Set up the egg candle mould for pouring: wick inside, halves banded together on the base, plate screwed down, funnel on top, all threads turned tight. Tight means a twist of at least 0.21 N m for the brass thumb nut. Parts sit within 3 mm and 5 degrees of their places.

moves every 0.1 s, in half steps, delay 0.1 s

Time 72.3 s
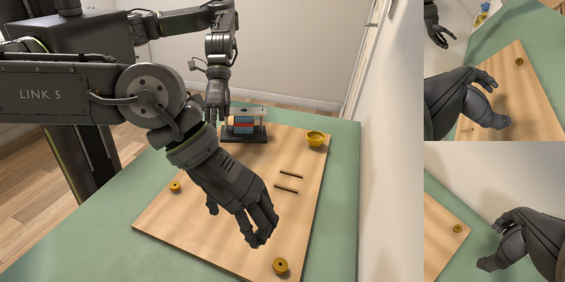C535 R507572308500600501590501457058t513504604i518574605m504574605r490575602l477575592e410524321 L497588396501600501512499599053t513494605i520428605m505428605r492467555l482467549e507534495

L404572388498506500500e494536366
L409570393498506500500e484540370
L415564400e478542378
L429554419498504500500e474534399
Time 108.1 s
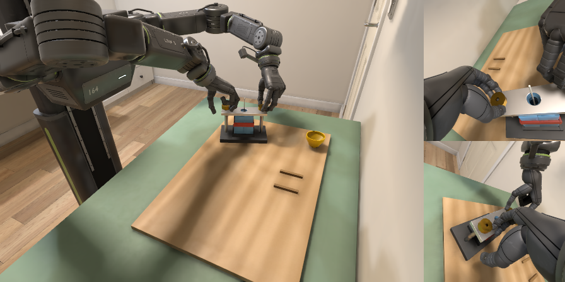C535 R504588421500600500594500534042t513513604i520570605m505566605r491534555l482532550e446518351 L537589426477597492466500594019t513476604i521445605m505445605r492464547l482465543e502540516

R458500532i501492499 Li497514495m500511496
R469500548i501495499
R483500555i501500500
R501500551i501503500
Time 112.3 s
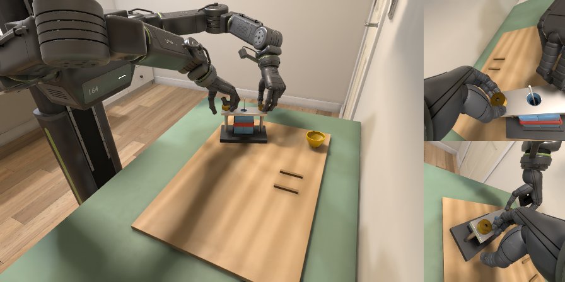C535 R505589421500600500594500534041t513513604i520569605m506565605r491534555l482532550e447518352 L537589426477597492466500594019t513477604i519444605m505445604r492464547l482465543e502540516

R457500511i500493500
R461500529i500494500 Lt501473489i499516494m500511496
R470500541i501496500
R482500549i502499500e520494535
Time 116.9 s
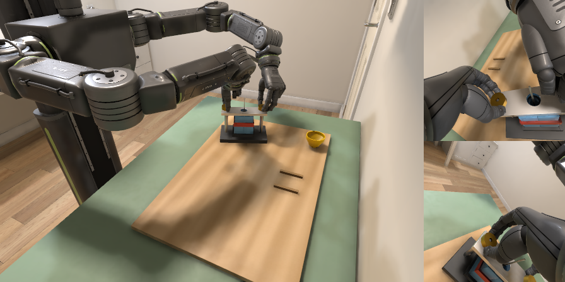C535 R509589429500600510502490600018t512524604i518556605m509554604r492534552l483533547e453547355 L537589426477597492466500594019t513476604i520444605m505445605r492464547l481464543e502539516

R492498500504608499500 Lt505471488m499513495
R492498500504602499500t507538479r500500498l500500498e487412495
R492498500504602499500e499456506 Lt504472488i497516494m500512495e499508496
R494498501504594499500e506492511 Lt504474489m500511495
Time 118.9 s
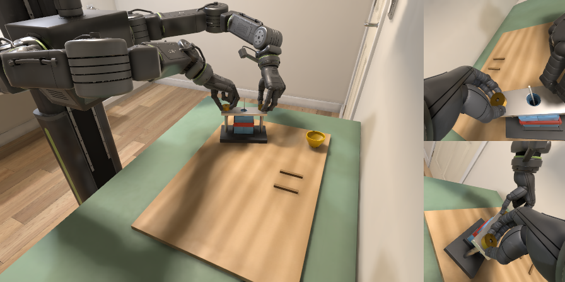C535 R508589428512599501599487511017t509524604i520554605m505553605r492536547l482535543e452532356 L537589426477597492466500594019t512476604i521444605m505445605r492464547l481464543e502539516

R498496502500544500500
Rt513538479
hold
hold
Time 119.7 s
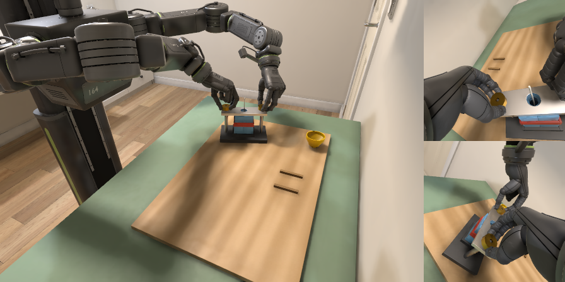C535 R508589428512599499599488490017t508524604i520554605m505553605r492536547l482535543e455528362 L537589426477597492466500594019t513477604i521445605m505445605r492464547l481464543e502539516

R500496500500536498500
R498496502500528498500
Lt504476491m501510496
Lt504477491i497514495
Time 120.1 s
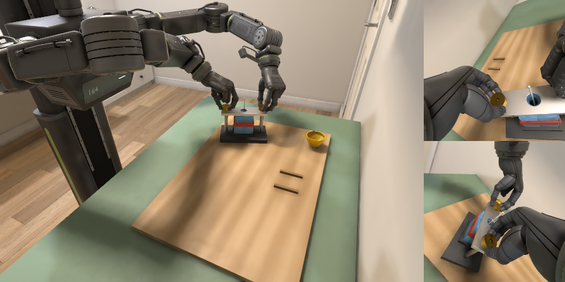C535 R508589428512599497596488475017t510524604i520554605m505553605r492536547l482535543e456527366 L537589426477597492466500594019t513477604i521445605m505445605r492464547l481464543e502539516

R500498500
hold
R500498500500504500500e502494508 Lt504475491
R500498502500520500500t514539478i497479491m499483492e504478528
R500496502500534500500e505458552
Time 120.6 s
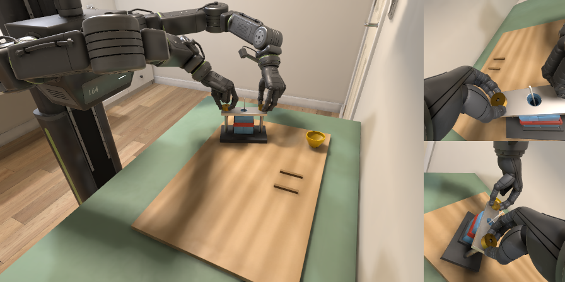C535 R508589428512599497596488473017t510524604i520554605m505553604r492536547l482535543e456527367 L537589426477597492466500594019t513477604i520444605m506445605r492464547l481464543e502539516

R500496502500532500500m501485493 L496500501
Rt513538479i493479491m503496498
Rt514536480m503498499
Rt512534482i490481491
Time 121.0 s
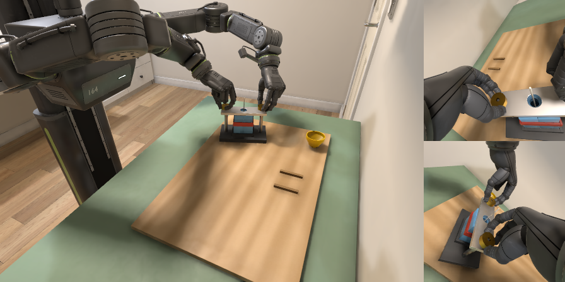C535 R508589428511599495590488459012t512524604i528552605m504546603r492536547l482535543e457522373 L537589426477597492466500594019t513477604i520444605m506445605r492464547l481464543e502539516

R504496501500502498500t512532484
Rt512531486i490482492m500498499
Rt512530486
Rt512532485
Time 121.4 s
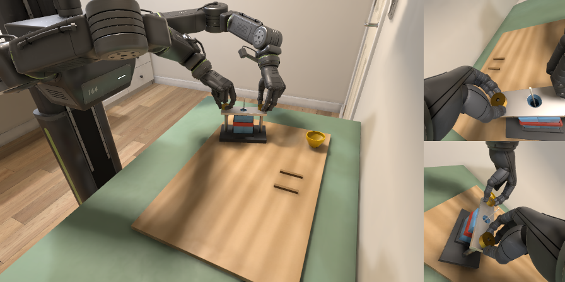C535 R508589428511599495590488458015t513524604i523555605m504547603r492536547l482535543e457521374 L537589426477597492466499594019t513477604i520444605m506445605r492464547l481464543e502539516

Rt507517495i497489497m500499500 Lt502487496i499507498m499505498
Rt499500500i501500500m501500500 Lt500501500i500501500m500501500
Rt500499500i500501500m500501500 L498498498i500499500m500499500
Ri500502500m500502500 Lt500501500i500498500m501498500
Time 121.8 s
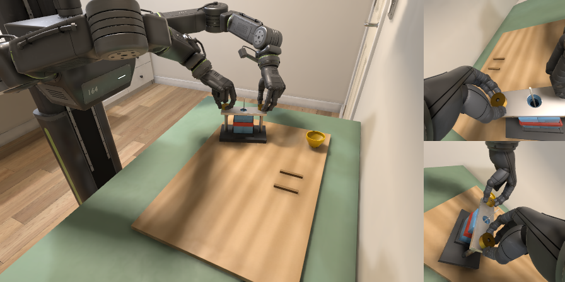C535 R508589428511599495590488458017t512521605i523555605m504547603r492536547l482535543e457521374 L537589426477597492466500594022t512478604i520444605m506444605r492464547l481464543e502539516

Rt501500499i500503500m500503500 Lt500501500i500498500m500498500
Rt501500499i500503500m500504500 Lt500502500i500497500m500497500
Rt502495499i499508500m500512501r500500501l500498502 Lt501505500i500496500m500495500r500501503l501502502
Rt502496500i498505500m501515502r500498505l500499502 Lm500496500l500501502
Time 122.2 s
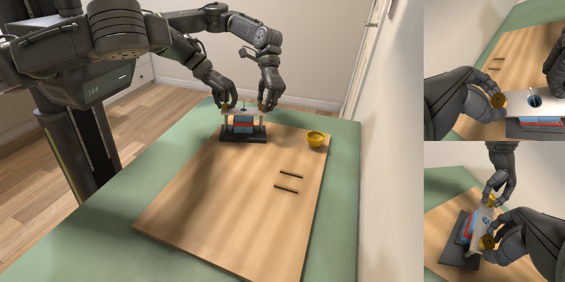C535 R508589429511599495590487458024t511518604i523558605m504551603r492536547l482535543e457521374 L537589426477597492466499594027t512480604i520441605m506441605r492464547l481465543e502539515

Ri498503500m501511502l500498505 Lt500503500r500502506l500501504
Rt501500501i498500500m501504501r500499503l500499503 Lr500501503l500501502
Rt500501501r500500502l501498503 Ll501502503
Rr500500502l501499502 Lt500499500r500500502l501501503
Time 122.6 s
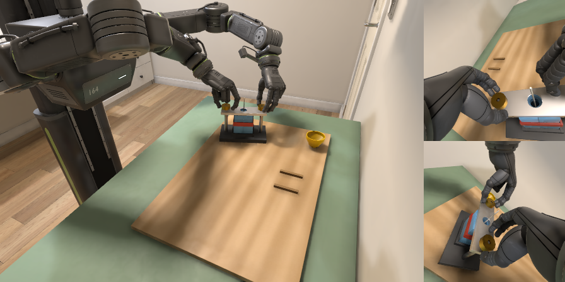C535 R509589429511599495590487458035t513515605i520562605m505563605r492534552l482533547e457521374 L537589426477597492466500594033t513484604i520438605m506438605r492466552l482467547e502539516

Rr500500503l501500501 Lm499500500l501501502
R498498498l500500501
R496498499500484500500t500501500 L496498501500478500500r500500502l500500501
R496500501500456500500l500500501e490514453 L497500503502442500500
R496500501500430500500 L495500503502406500500
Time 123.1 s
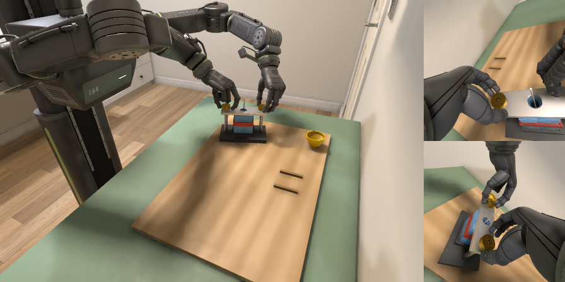C535 R509589429512599495591488462034t513516605i520562605m505563605r492534555l482532549e457521373 L537589426478597491461499592032t513483604i520438605m505438605r492466554l482468549e502539516

R494500501500414500500 L490498502502386498500l500500501
R494498501500408500500 L490496500500378498500
R494500501500406500500 L492494500497376497500
R496498501500422500500e474500446 L498492498495396495500e513488466
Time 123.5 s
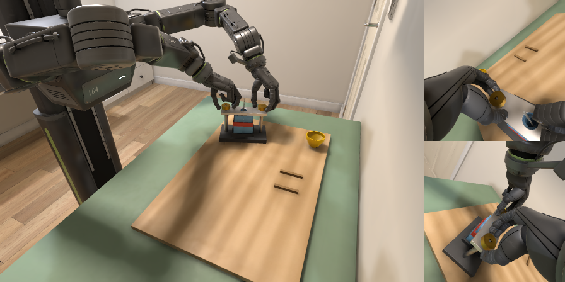C535 R508589429512599500599488506034t513516605i520562605m505563605r492534555l482532550e454523362 L536590427486597482415497553032t513483604i520438605m505438605r492466555l482468550e500534519

R498498500502450498500 L500492498495432495500
L500494500497466497500
hold
hold
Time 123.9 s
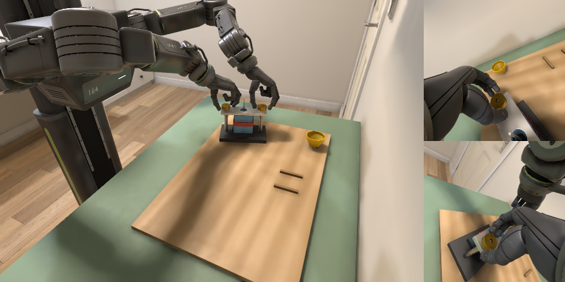C535 R508589430512599504593487534034t513516605i520562605m505563605r492534555l482532550e450523355 L536589427496597476402500518032t513483604i520438605m505438605r492466555l482468550e502533515

hold
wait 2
R498500498 L495500497
R497500497
hold
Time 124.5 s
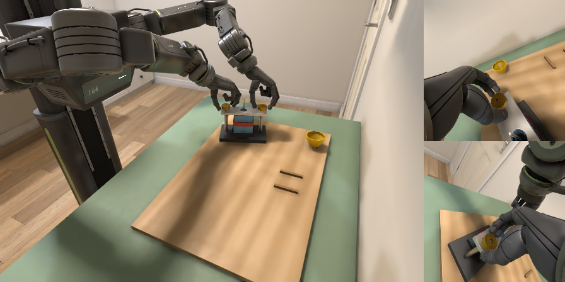C535 R508589430512599504593487534034t513516605i520562605m505563605r492534555l482532550e450523355 L536589427496597476401500517032t513483604i520438605m505438605r492466555l482468550e502532515

hold
hold
hold
R496498501500500502500t499506500i500495500m500495500 L498496498t500495500i500506500m500506500
R497498503m500490500 Lt500489500i500512500m500511500
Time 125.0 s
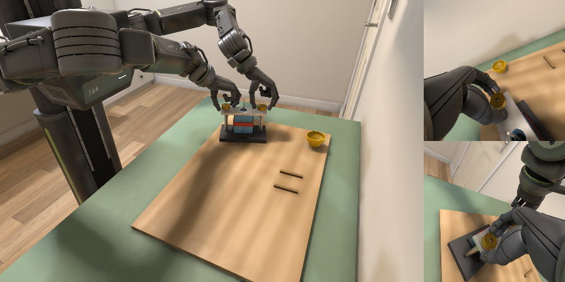C535 R508589429512599504593487534034t513516605i520562605m505563605r492534555l482532550e450523355 L536589427496597476401500517032t513483604i520438605m505438605r492466555l482468550e502533515

Rt500506500i500494500m500495500 Lt500488500i500512500m500512500
R498498500i500494500m500495500 Lt500496499i500502499m500501499
Rt501508498i500497499m500497499 Lt502480493i498507496m500507495r500500498l500499498
Rt502523492i499491497m500489496r500500498l500501499 L496500499t504466483i497515493m500514491l501500498
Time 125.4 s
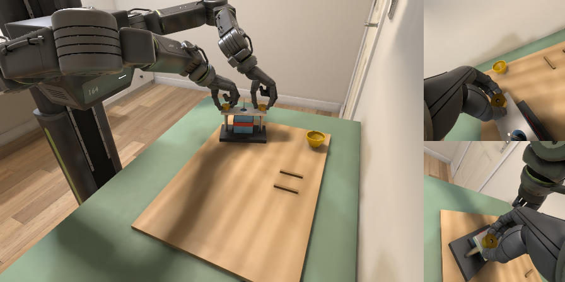C535 R508589430511599504593488534023t512520605i520556606m505556606r492534555l482532550e450523355 L536589426496597476401500517022t512479605i521445606m505444606r492466555l482468550e502532515

Rt503529488i498488495m500487494l501500498 Lt505462479i497519492m499518490r500500497l501500498
Rt503527489i498488496r500500497 Lt506464481m499518492l501500498
Rt505528489i498487496m499486494l501500498 Lt507463480i497521492m499519491r500500498
Rt506529488i498486496r500500498l500500498 Lr500500498l500500498
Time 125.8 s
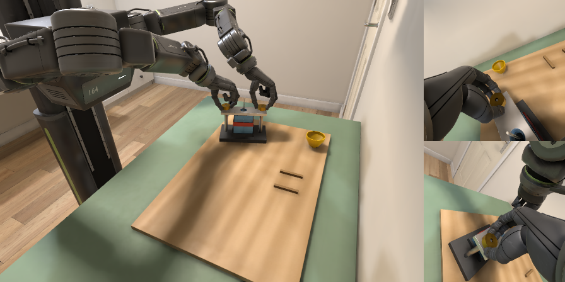C535 R508589429511599504593488534019t511523604i520556605m506555605r492534553l483532548e450523355 L536589426496597477402500517018t511476604i520445605m503445604r492466552l483467547e502533515

Rr500500498l500500498 Lr500500498l500500498
Rt506530487i497486495m500486493r500500498l500500498
Rt506528489i497487496m500487494r500500498 Li498522491m505516492r499500498l500500498
Rt505524491i498489496m500489495r500500498l500501498 L498498500500504500500
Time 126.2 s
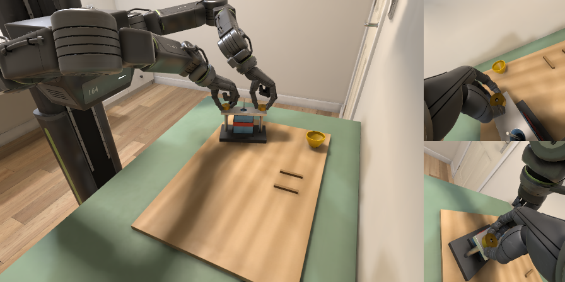C535 R508589430511599504593488534019t511523604i520555605m505555605r492534550l482533545e450523355 L536589426496597476402500517017t512476604i519445605m500447604r492466550l483467545e502533515

Rt505523491r499501498 L498498500500530502500
Rt505522492i499490497m499490496 L499498496500556502500m499516492r500499498l500499499
Ri498491497l500501499 L499496496498554500500
Rt506523492r500501499 L497496497498536498500
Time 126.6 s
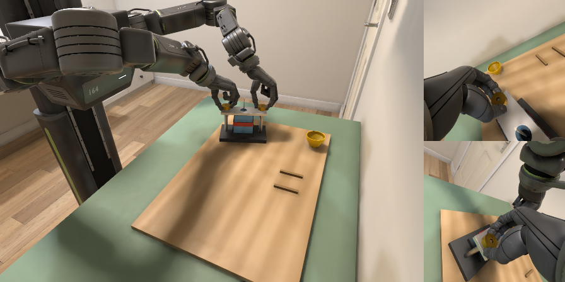C535 R508589430511599504593488534020t511523604i520555605m505554605r491535548l482534544e450523355 L536589427491597478406499534017t515476604i520445605m504447604r492466548l482467544e501533517

Lt502462479m502514494r500499499l500499499
Rt506524492i498490497r500501499l500501499
Rt506525491r500501499
Ri499489496m500489495
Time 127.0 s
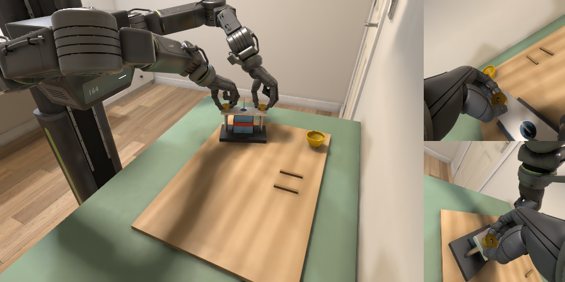C535 R508589430511599504593488534020t512522604i519555605m504554605r492535547l482535543e450523355 L536589427489597478410500543017t516476604i520445605m505448604r492465547l482465543e500534519

L495498495500518500500
Rt505526490 L495498495500548502500
L497498495500558500500
Rt504527489 L497496495500546500500t500462479r500499500
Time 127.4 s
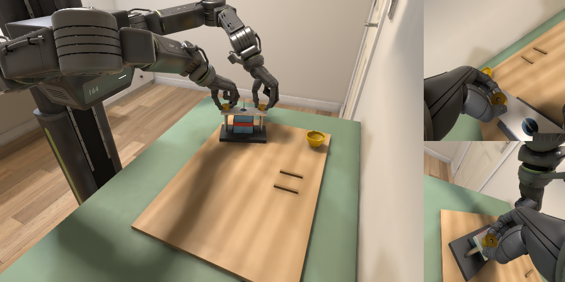C535 R508589430511599504593488534020t513522604i520555605m504554605r492536547l482535542e450523355 L536589427486597481417499555018t515476604i520445605m505447604r492465547l482465543e500534519

Rt504528489i498489497m500488495 Le501496496
hold
Ri498488496
hold
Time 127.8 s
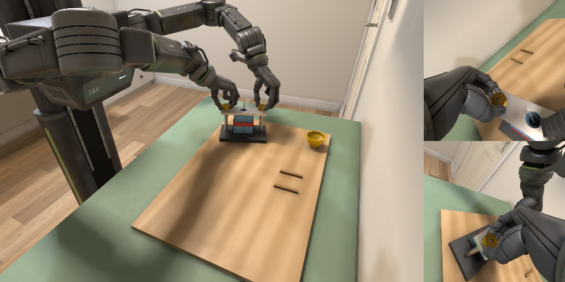C535 R508589430511599504593488534020t512523604i520555605m504554605r492536547l482535542e450523355 L537589427484597483425499567017t513476604i520445605m505447604r492464547l482465543e500534520

Rt505526490
L495498497500506500500
L495498497500532500500
Rt506525491i498489497m500489495 L495498495500556500500
L495498495498554500500
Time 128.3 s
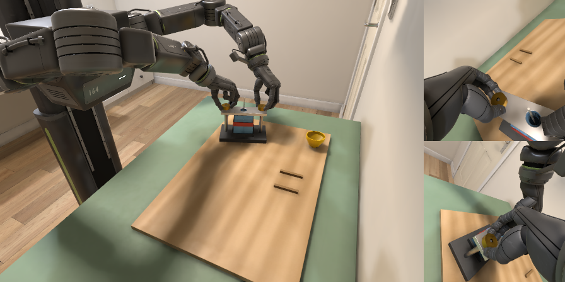C535 R508589430511599504593488534019t511523604i520555605m504554605r492536547l482535542e450523355 L537589427483597483428499570017t512476604i520445605m505447604r492464547l482465543e500534520

L495498495498536500500
hold
Rt506524491m500490495
Ri498490496
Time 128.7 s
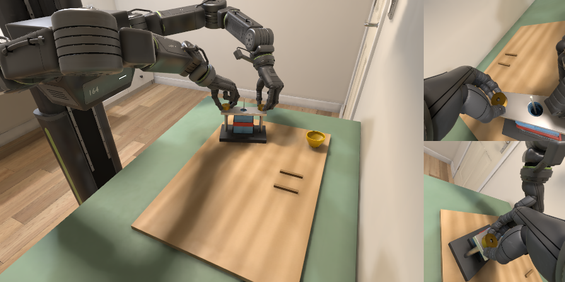C535 R508589430511599504593488534020t511523604i520555605m504554605r492536547l482535542e450523355 L537589427480597487446500584017t512476604i520445605m505447604r492464547l482465543e501536519

Rt506523492m500490496
L493498497500518500500
Rt506526490i498488496m500489495 L495498495502546500500
Rt506528489m500488494 L495498495500558500500
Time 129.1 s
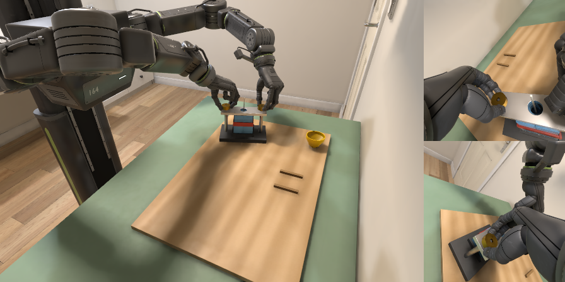C535 R508589430511599504593488534020t512523604i520555605m505554605r492536547l482535542e450523355 L537589427479597488450500587017t512476604i520445605m505447604r492464547l482465543e501536518

Ri498487496m500487494 L495498495500546502500
Rt506528488 L493498495498526502500
hold
hold
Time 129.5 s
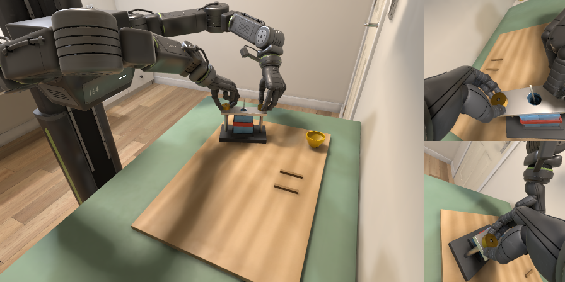C535 R508589430511599504593488534019t511523604i520555605m505554605r492536547l482535542e450523355 L537589427477597493471499596017t512476604i520445605m505447604r492464547l482465543e503539515

hold
L493498495500532500500
L493496495500558500500e518514451
L493496495500558500500
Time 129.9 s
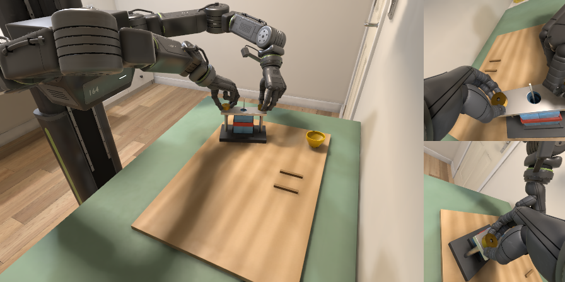C535 R508589430511599504593488534019t511523604i520555605m505554605r492536547l482535542e450523355 L537589426476597495478500598017t513476604i520445605m505447604r492464547l482465543e503540514

Rt507527489m500488495 L491496496498538500500
hold
L491496498500508500500t503462479m500513494
hold
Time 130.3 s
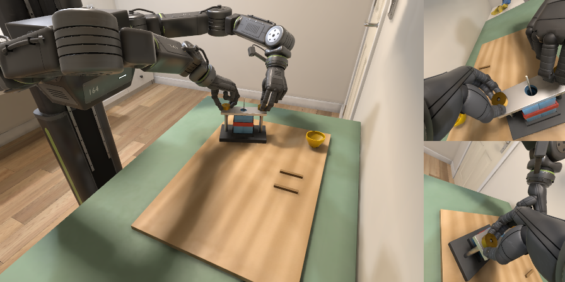C535 R508589430511599504593488534020t512523604i520555605m506554605r492536547l482535542e450523355 L537589426476597499498500600017t513476604i520445605m505448604r492464547l482465543e505541509

hold
hold
Rt507526490i498488496 L491496498500532502500
L491496496500556502500
